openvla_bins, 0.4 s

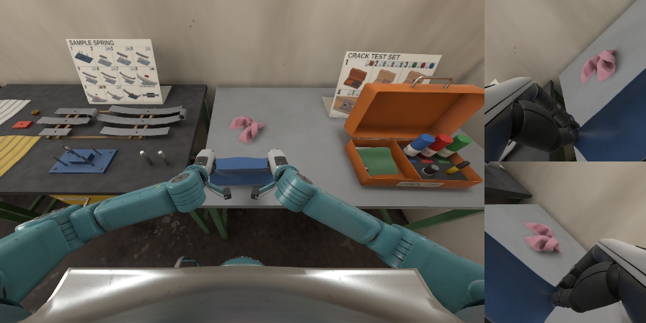R 100 22 571, -1 30 96, 0 -96 30, 0, tips 15 42 125, 17 51 126, 5 46 125. L -107 22 571, 0 29 96, 0 96 -29, 0, tips 15 -42 124, 23 -48 125, 4 -47 125. Base. Head 0 54. Camera 1399, 0 -58 -81

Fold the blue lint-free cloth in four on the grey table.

129 111 159 80 130 128 0 128 128 128 128 128 128 128 128 128 128 110 158 78 128 128 0 128 128 128 128 128 128 128 128 128 128 128 128 128 128
